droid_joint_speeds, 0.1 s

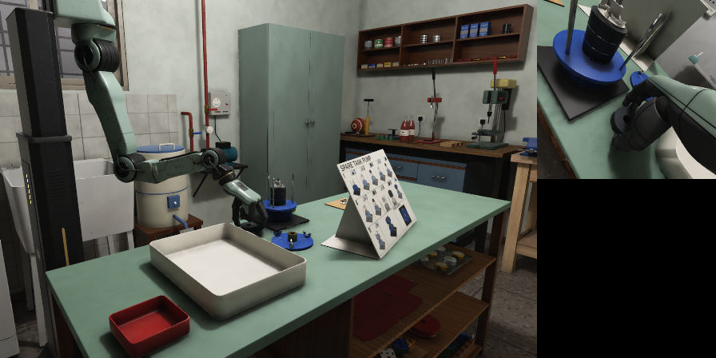R joints 58 9 96 -5 -68 8, 386 -474 22, 0 0 -100, 42 -91 0, 67, tips 20 13 149, 30 99 150, 8 99 150, -13 48 80. Torso joints 682. Base. Camera -359 -1410 457, 65 73 -22, 75 -67 0

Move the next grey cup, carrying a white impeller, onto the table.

[-0.02, 0.04, 0.27, -0.01, -0.32, -0.01, 0.39, 0.000, 0.000, 0.000, 0.000, 0.000, 0.000, 0.000, 0.000, 0.000, 0.000, 0.000, 0.000, 0.000, 0.000, 0.000, 0.00]
